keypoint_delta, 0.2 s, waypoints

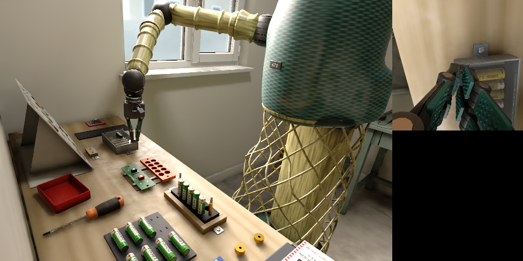R -233 427 954, -2 100 0, -96 -2 -28, 7. Base. Camera 484, 2 38 93, 100 -6 0

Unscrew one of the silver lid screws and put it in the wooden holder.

R492500494483500510517500490 B500500500
